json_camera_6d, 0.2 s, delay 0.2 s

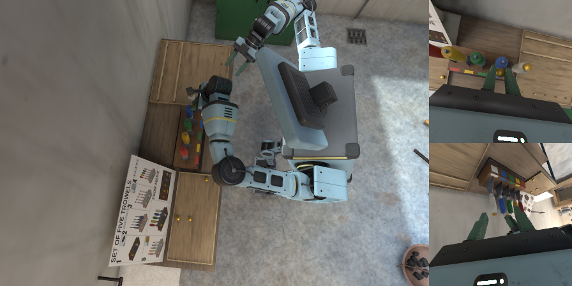R 82 -331 1133, -58 69 44, 68 70 -21, 56. L -87 -162 1098, -51 20 84, 12 -95 30, 19. Base. Camera 1282, 2 -31 -95
{"right": {"position": [0.082, -0.331, 1.133], "rotation": [0.457, -0.181, 0.871, 0.678, 0.705, -0.209], "gripper": 0.056}, "left": {"position": [-0.087, -0.162, 1.098], "rotation": [-0.851, -0.257, -0.459, 0.122, -0.945, 0.304], "gripper": 0.019}, "base": [0.000, 0.000, 0.000]}

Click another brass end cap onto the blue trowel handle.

{"right": {"position": [0.082, -0.330, 1.133], "rotation": [0.456, -0.181, 0.871, 0.678, 0.705, -0.209], "gripper": 0.056}, "left": {"position": [-0.089, -0.165, 1.100], "rotation": [-0.852, -0.246, -0.462, 0.108, -0.947, 0.303], "gripper": 0.000}, "base": [0.000, 0.000, 0.000]}
